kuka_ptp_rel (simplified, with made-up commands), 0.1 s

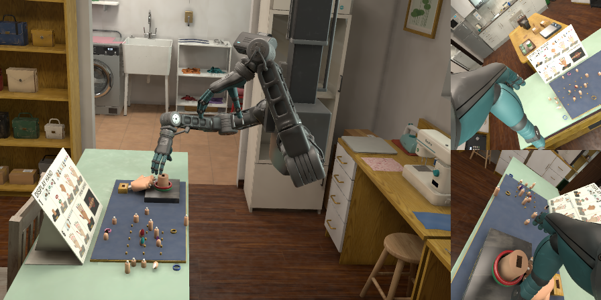R joints 45 46 -44 103 83 -73 -35, 519 -156 132, 2 1 -100, 26 97 1, 96, tips 15 -36 107, 21 129 107, 4 130 109, -13 129 106. L joints 126 80 -62 110 99 -115 32, 338 408 562, 0 0 -100, -100 0 0, 96, tips 15 12 123, 21 -106 124, 4 -106 125, -13 -107 122. Torso joints 308. Base. Camera 455 1817 980, -9 -93 -35, -99 7 7

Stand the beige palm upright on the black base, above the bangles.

R: PTP_REL {A1 0.78, A2 -0.42, A3 0.00, A4 -0.69, A5 0.50, A6 -0.91, A7 -0.44}
R: SET_thumb({thumb_x 0.0, thumb_y 6.2, thumb_z 5.3})
R: SET_index({index_x 0.0, index_y -5.5, index_z 5.0})
R: SET_middle({middle_x 0.0, middle_y -6.3, middle_z 5.2})
R: SET_ring({ring_x 0.0, ring_y -6.4, ring_z 5.6})
